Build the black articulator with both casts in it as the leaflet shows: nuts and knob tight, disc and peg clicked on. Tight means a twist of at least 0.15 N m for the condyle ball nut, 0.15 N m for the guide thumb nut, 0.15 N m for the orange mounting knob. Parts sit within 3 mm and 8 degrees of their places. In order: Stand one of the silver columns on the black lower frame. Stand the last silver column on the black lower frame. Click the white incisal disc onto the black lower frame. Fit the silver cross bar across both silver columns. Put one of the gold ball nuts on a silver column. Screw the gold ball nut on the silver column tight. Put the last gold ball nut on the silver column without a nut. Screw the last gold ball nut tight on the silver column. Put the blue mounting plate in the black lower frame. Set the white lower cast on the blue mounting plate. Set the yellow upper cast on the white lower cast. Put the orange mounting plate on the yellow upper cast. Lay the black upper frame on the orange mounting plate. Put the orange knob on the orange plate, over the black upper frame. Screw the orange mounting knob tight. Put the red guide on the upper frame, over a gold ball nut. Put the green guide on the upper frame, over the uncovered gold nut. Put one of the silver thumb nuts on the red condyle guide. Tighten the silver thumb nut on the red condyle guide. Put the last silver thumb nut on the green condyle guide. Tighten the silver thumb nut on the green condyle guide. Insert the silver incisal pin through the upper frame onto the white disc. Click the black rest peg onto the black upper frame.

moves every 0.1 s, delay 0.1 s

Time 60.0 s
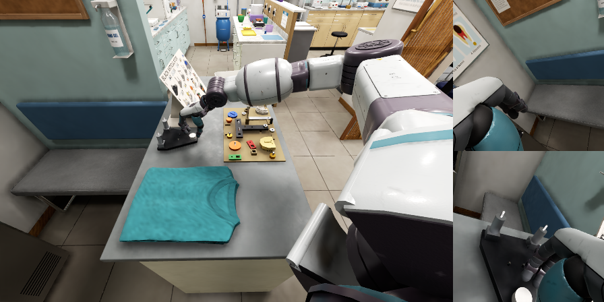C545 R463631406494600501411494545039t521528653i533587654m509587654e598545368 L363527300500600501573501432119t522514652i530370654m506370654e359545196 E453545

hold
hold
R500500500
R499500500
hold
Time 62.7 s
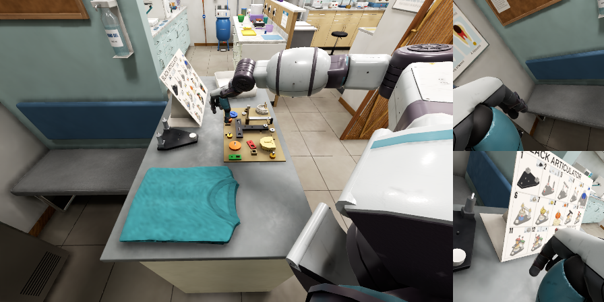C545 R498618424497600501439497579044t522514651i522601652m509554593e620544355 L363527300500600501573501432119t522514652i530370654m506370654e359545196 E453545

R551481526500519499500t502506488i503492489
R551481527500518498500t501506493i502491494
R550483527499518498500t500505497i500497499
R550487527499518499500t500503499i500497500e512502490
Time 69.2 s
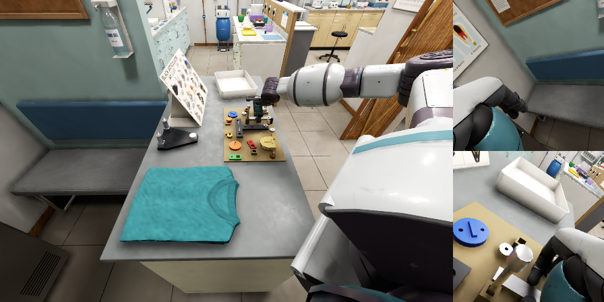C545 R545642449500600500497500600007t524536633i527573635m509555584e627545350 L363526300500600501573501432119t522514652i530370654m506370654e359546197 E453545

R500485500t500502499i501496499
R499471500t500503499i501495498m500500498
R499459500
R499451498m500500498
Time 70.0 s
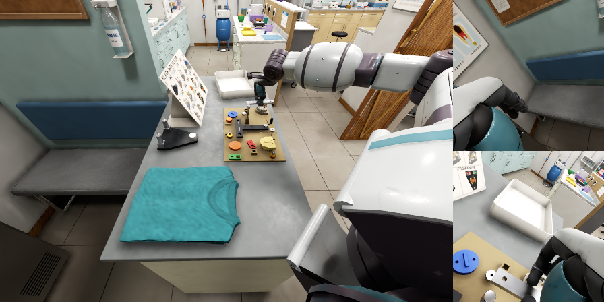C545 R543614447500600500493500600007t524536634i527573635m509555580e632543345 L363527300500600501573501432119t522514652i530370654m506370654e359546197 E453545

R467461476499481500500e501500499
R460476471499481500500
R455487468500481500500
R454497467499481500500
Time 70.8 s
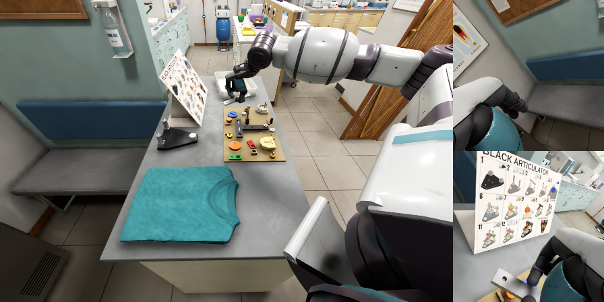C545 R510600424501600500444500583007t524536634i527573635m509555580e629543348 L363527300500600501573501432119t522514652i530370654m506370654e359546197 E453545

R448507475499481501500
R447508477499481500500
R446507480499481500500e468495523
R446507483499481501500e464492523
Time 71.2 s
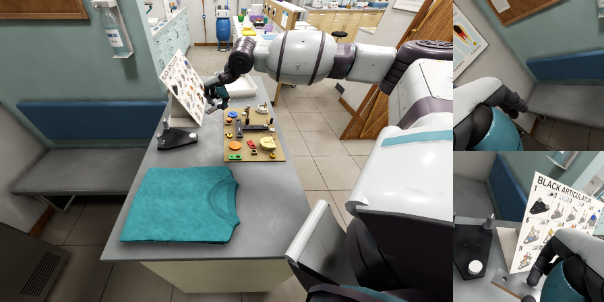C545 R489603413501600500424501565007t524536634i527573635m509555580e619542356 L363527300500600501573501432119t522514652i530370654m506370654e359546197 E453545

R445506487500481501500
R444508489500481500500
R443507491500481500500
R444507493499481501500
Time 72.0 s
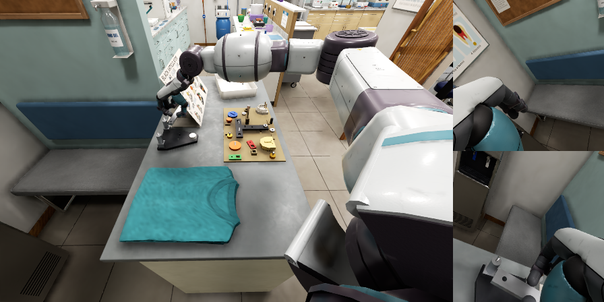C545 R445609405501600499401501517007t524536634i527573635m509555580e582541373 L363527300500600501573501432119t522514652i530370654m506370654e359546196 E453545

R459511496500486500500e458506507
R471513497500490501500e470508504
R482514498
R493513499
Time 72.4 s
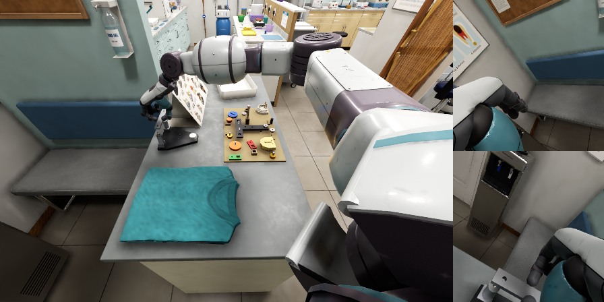C545 R429614404501600499400501499007t524536634i527573635m509555580e564543377 L363527300500600501573501432119t522514652i530370654m506370654e360546196 E453545

R498506500
hold
hold
hold
hold
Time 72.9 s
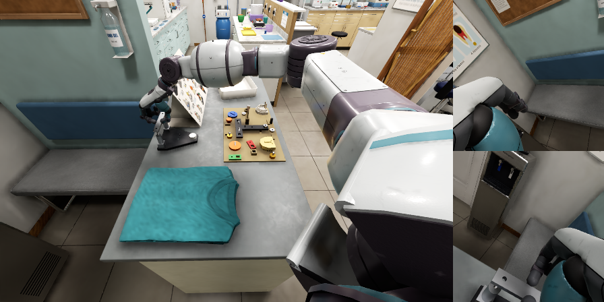C545 R428617404501600499400501500007t524536634i527573635m509555580e562544377 L363527300500600501573501432119t522514652i530370654m506370654e359546197 E453545

hold
R500502499499500498500
R499504499499500497500
R499505498498500497500
R499505499498500497500
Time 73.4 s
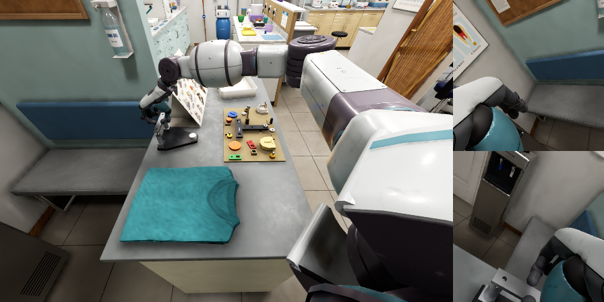C545 R428618404503600498400503500007t524536634i527573635m509555580e560544377 L363527300500600501573501432119t522514652i530370654m506370654e359546196 E453545

R499504500
R499503500
R500503500
R501503500
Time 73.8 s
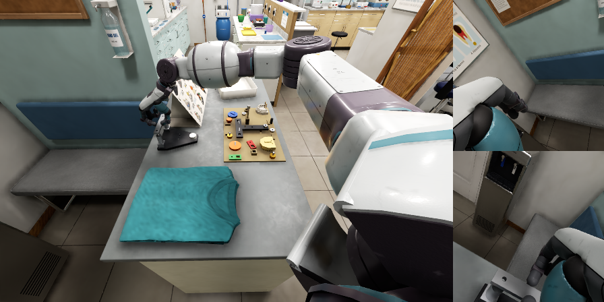C545 R428619403506600496400506499007t524536634i527573635m509555580e558545377 L363527300500600501573501432119t522514652i530370654m506370654e359546196 E453545

R500504500
R500505500
R500506500
R500506500
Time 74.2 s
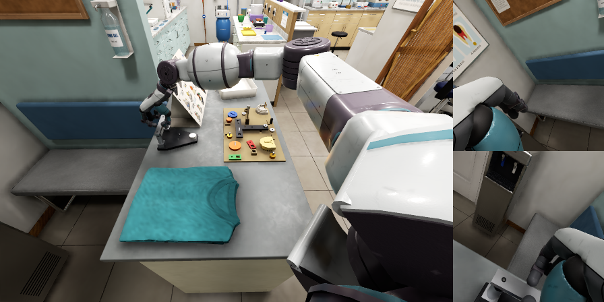C545 R428621403505600496400505499007t524536634i527573635m509555580e558546377 L363527300500600501573501432119t522514652i530370654m506370654e359546196 E453545

R500506500
R500505500
R500504500
R500503500
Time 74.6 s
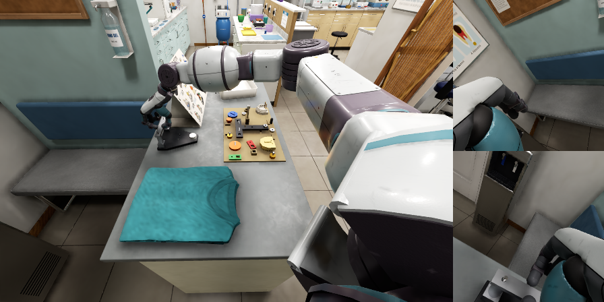C545 R428624403506600496400506499007t524536634i527573635m509555580e558547377 L363527300500600501573501432119t522514652i530370654m506370654e359546196 E453545

hold
R500500500
hold
hold
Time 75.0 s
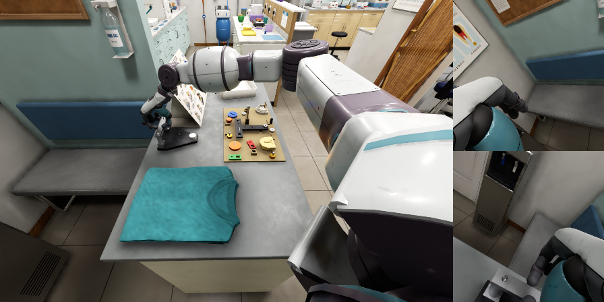C545 R428624403506600496400505499007t524536634i527573635m509555580e558547377 L363527300500600501573501432119t522514652i530370654m506370654e359546197 E453545

hold
hold
hold
Ri500496499
Rt500502499i500498499
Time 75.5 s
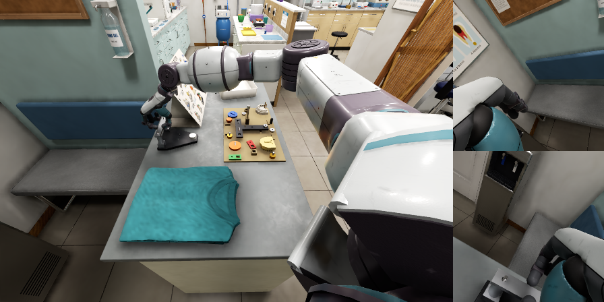C545 R428624403505600496400505499007t524536634i527573635m509555580e558547377 L363527300500600501573501432119t522514652i530370654m506370654e359546197 E453545

Rt500499500i501500500
Ri500501500
Rt500499500
Rt500498500i499502500
Rt500497500i499506500m500499504
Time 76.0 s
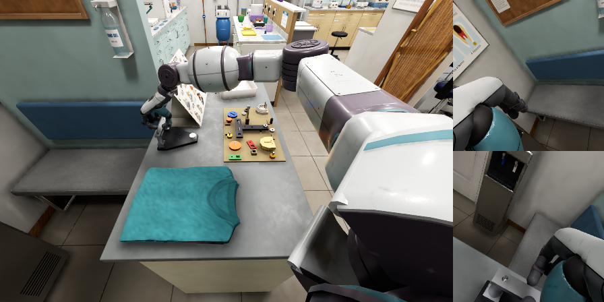C545 R428624403505600496400505499009t524535634i527574636m509555580e558547377 L363527300500600501573501432119t522514652i530370654m506370654e359546196 E453545

Rt500495500i499509500m500500507
Ri499508500m500499509
Rt500499500m500500507
Rt500502500m500500505
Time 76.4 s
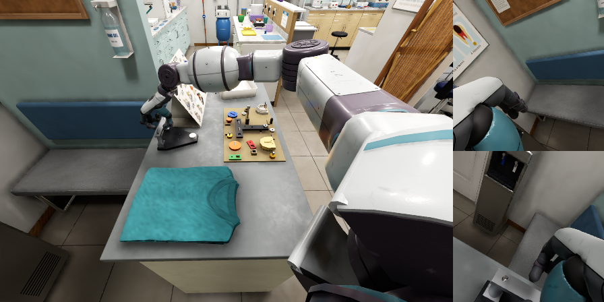C545 R428624403505600496400505499018t524530633i526583635m509554588e558547377 L363527300500600501573501432119t522514652i530370654m506370654e359546196 E453545

Rm500500503
Rm500500502
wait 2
R500499500
hold
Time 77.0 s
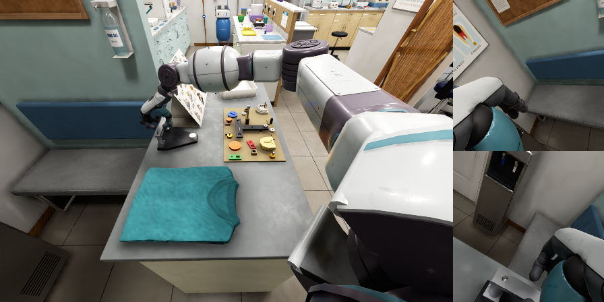C545 R428624403505600496400505499017t524532633i525584635m509554593e558547377 L363527300500600501573501432119t522514652i530370654m506370654e359546196 E453545

R500492500
R500484500
R500483500
hold
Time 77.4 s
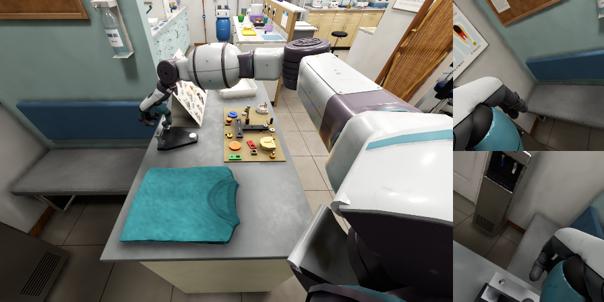C546 R428619403505600496400505500017t524532633i525584635m509554593e558546377 L363527300500600501573501432119t522514652i530370654m506370654e359546196 E453545

hold
hold
hold
Ri500501500
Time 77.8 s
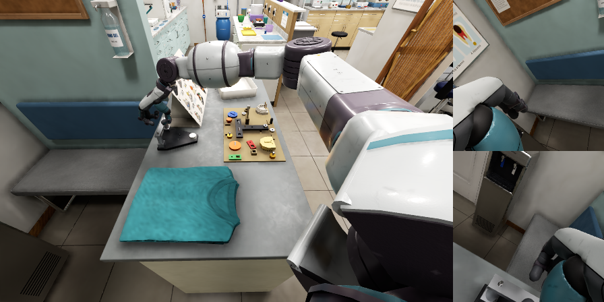C545 R428619403506600496400505499017t524532633i525584635m509554593e559545377 L363527300500600501573501432119t522514652i530370654m506370654e359546196 E453545

Rt501496505i500507508m499500508
Rt500483517i501523518m498510533
Rt501469519i505536517m499543555
Rt498465512i505534508m501570549
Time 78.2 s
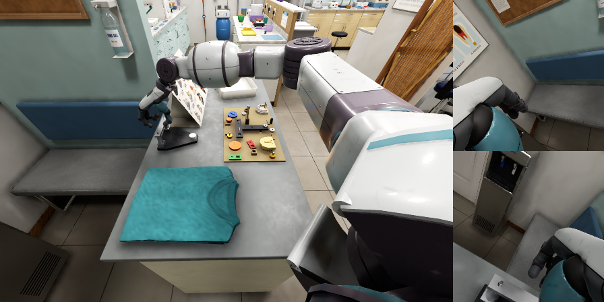C545 R428618403505600496400505499038t525521646i525601651m507558617e559545377 L363527300500600501573501432119t522514652i530370654m506370654e359546197 E453545

Rt499472502i507517501m502562525
Rt497485499i504505500m502531504
Rt498493498i503503499m501512499
hold
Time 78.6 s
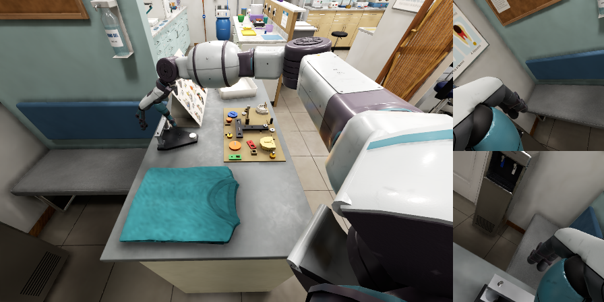C545 R428618403506600496400505499118t522488652i533628654m509626655e559545377 L363527300500600501573501432119t522514652i530370654m506370654e359546196 E453545

hold
R508488499t500509502i500499500m500495500
R517477496t500513501i500496499m500491500
R533476493t500514501i500494499m500488500e536489496
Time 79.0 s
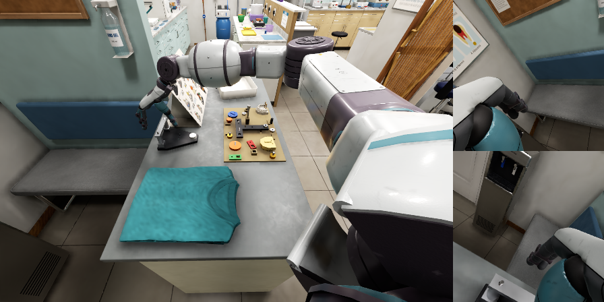C546 R430616403506600496400506499113t522491653i533623656m509626654e560545377 L363527300500600501573500432119t522514652i530370654m506370654e360546196 E453545

R547487489500500501500t500512500i501494498m500489500e547492493
R556496488500499501500t499510500i501493499m500489500
R557502488t500511500i500491500m500489500
R557507488500499500500t500511500i500490500m500489500
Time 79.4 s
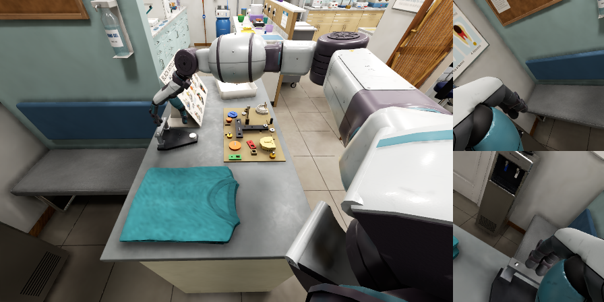C545 R448610399504600498400504499086t521507653i534614654m509612654e578542375 L363527300500600501573501432119t522514652i530370654m506370654e359546197 E453545

R556508488t500511500i500489500m500489500
R556508488t500510500i500490500m500490500
R556507487499499500500t500509500i500490500m500490500
R557508487t500508500i500489500m500489500
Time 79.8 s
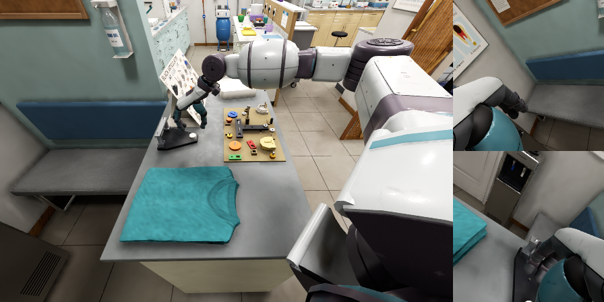C545 R471613394504600499400504498059t521520653i534600654m509598654e600544367 L363527300500600501573500432119t522514652i530370654m506370654e359546196 E453545

R557508488500499501500t500508500i500489500m500489500
R557508488t500508500i500489500m500495500
R556507488t500502500i500496500m500496500
R556506488t500502500i500496500m500497500
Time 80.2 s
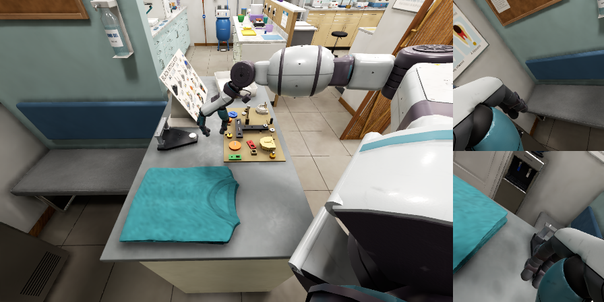C545 R494616389502600499400502497037t521530653i534587654m509587654e620544355 L363527300500600501573501432119t522514652i530370654m506370654e359546196 E453545

R556507488500499500500i500499500m500499500e543499463
R556507487t500505499i500497500m500498499e542501460
R557508487t500502500i500499500m500499500e537502459
R556506488t500502500e536499457
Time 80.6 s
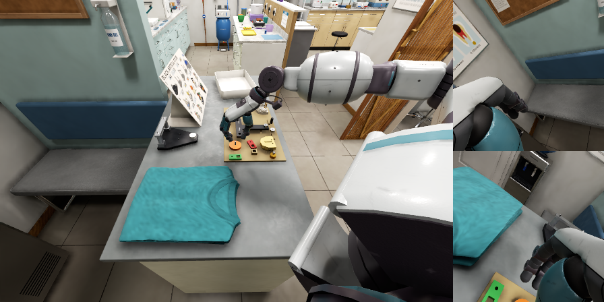C545 R516619384501600500400501496032t522532653i534584654m509584654e638543339 L363527300500600501573500432119t522514652i530370654m506370654e359546197 E453545

R557509488499500500500t500499500e532499457
R555508488500499501500t500499500e529501456
R553509488
R546512490
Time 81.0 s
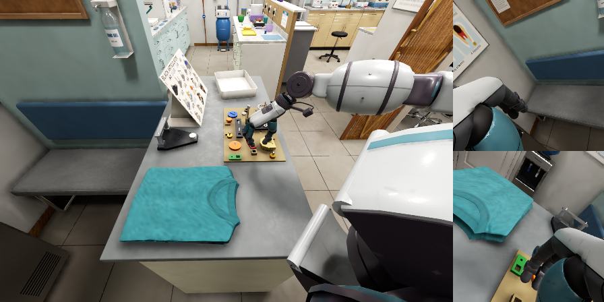C545 R539622379500600500400500496032t521532653i534584654m509584654e652543321 L363527300500600501573500432119t522514652i530370654m506370654e359545196 E453545

R538513493
R525516495
R514517497
R505512499
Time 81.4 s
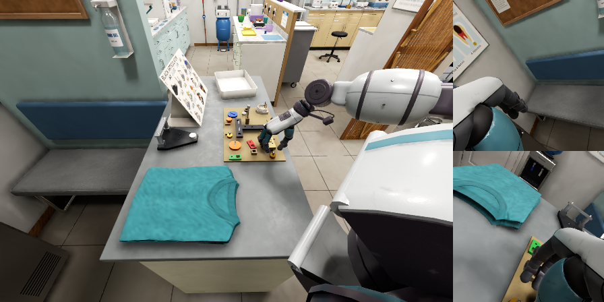C545 R553627376500600500400500496032t521532653i534584654m509584654e659542309 L363526300500600501573501432119t522514652i530370654m506370654e359546197 E453545

hold
hold
hold
hold
hold
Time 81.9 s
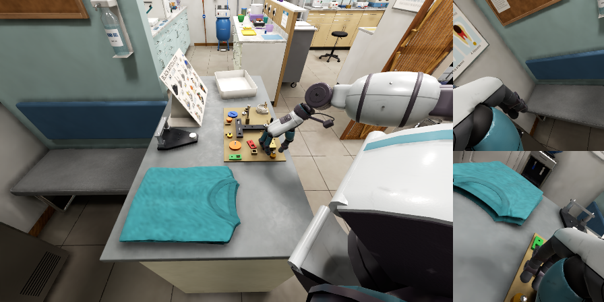C545 R554629376500600500400500496032t521532653i534584654m509584654e659542309 L363526300500600501573501432119t522514652i530370654m506370654e359545197 E453545

R500509501e500505501
R501517502
R501519502
R501515501
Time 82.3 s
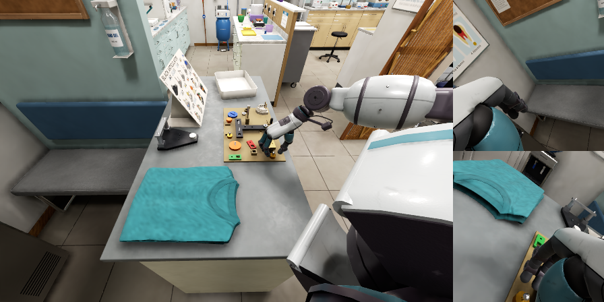C545 R554633377500600500400500496032t521532653i534584654m509584654e659544310 L363527300500600501573501432119t522514652i530370654m506370654e359546197 E453545

hold
R500502500
hold
hold
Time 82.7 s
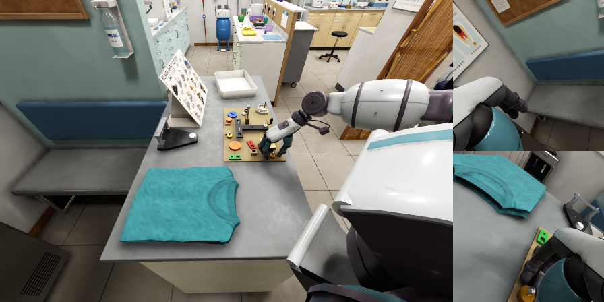C546 R554637377500600500400500496032t521532653i534584654m509584654e658544311 L363527300500600501573501432119t522514652i530370654m506370654e359546196 E453545

hold
hold
R499501500
hold
hold
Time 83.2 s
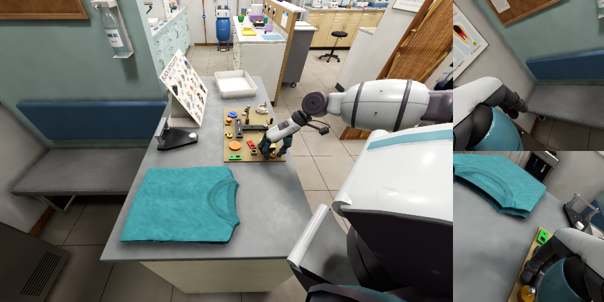C545 R554637377500600500400500496032t521532653i534584654m509584654e658544311 L363527300500600501573501432119t522514652i530370654m506370654e359546196 E453545

hold
hold
R501501500
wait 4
R500500500t500501500i500499500m500499500
Rt500504500i500496500m500495500
hold
Rt500504500i500495500m500495500
Rt500503500i500495500m500495500
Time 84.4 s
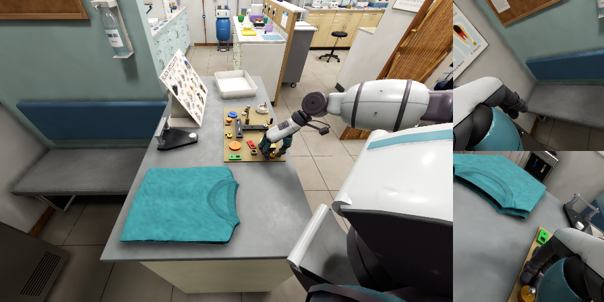C545 R554637377500600500400500496026t522535653i534581654m509580654e658544311 L363527300500600501573501432119t522514652i530370654m506370654e359546196 E453545

Rt500503500i500495500m500495500
Rt500499500i500495500m500495500
Ri500495500m500501500
Rt500503499i499499499m500499499
